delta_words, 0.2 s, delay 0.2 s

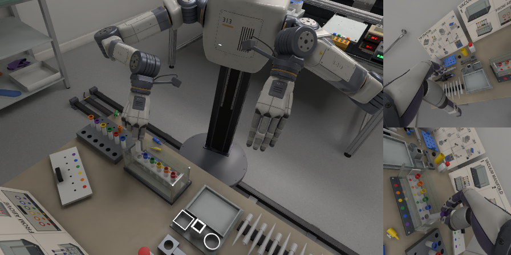R -116 624 574, -17 99 0, 3 0 -100, 8, tips 15 34 124, 24 56 126, 6 57 125, -10 43 56, -22 42 51. L 211 463 475, 0 100 0, 37 0 93, 96, tips 15 12 123, 21 -106 124, 4 -106 125, -13 -107 122, -28 -104 102. Camera 1593, 6 71 70, 100 -9 0

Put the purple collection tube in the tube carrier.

R right 2 down 22 near 1 tipaway 0 close 8t502513496i499493497m499493497r500500501l500500500 L left 1 up 1 away 1
